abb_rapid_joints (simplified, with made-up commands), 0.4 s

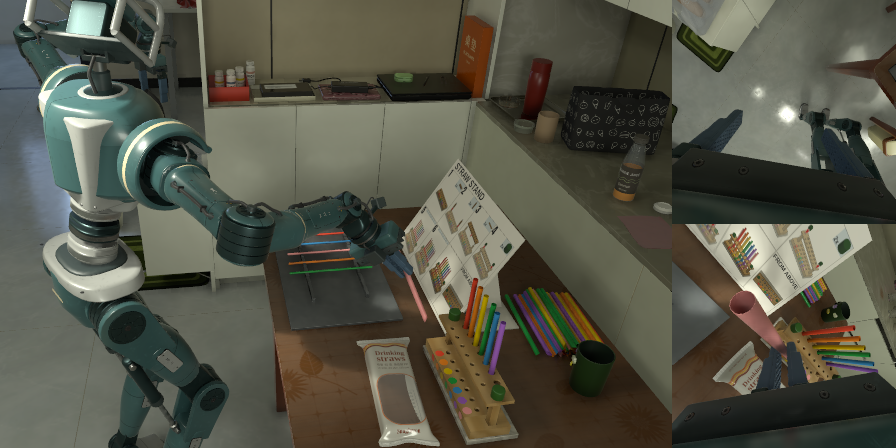R joints 71 100 -88 117 43 -54 4, 413 -552 977, 55 -40 -73, 35 -69 64, 10. L joints 1 103 9 110 106 -95 21, 353 441 1096, 0 0 -100, 0 -100 0, 110. Torso joints 424. Base. Camera -463 -1267 1766, 58 62 -52, 75 -66 4
T_ROB_R: MoveAbsJ [71.4,100.1,-87.5,117.2,42.9,-54.4,3.9], v10, fine, tool0;
T_ROB_R: g_MoveTo 10.0;
T_ROB_L: MoveAbsJ [1.5,102.8,9.0,109.6,105.6,-95.3,21.2], v10, fine, tool0;
T_ROB_L: g_MoveTo 110.0;
Set_torso [423.8];
Set_base [0.0,0.0,0.0];

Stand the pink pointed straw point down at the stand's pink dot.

T_ROB_R: MoveAbsJ [71.8,106.1,-85.9,98.3,66.9,-41.2,2.6], v400, fine, tool0;
T_ROB_R: g_MoveTo 8.0;
T_ROB_L: MoveAbsJ [1.4,102.8,9.0,109.7,105.6,-95.3,21.3], v10, fine, tool0;
Set_base [-0.1,-0.1,0.0];
